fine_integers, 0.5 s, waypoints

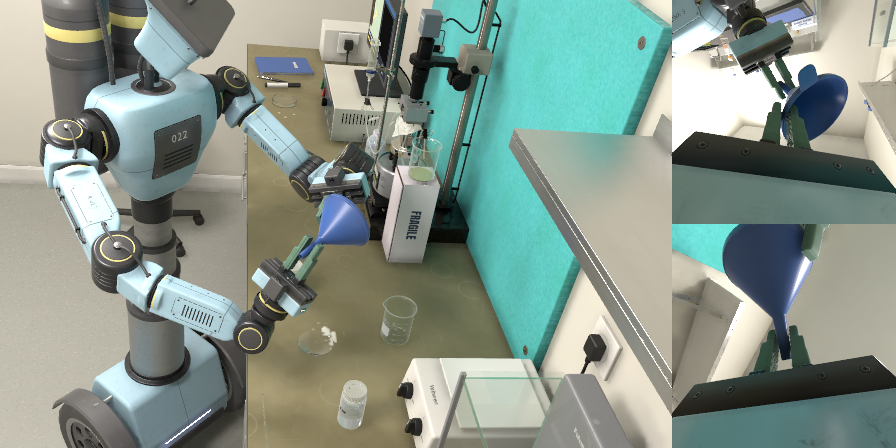R 632 -139 345, 21 43 88, -97 -1 23, 16. L 588 -45 344, 39 -92 -5, 86 34 39, 9. Camera 1249 -970 1118, -47 68 -57, 77 63 12
63221,-13866,34499,-1704,5347,15928,1644,58777,-4461,34362,11702,11734,-5878,948

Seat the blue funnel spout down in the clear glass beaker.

63247,-13832,34491,-1698,5265,15926,1141,58765,-4469,34359,11694,11742,-5877,45
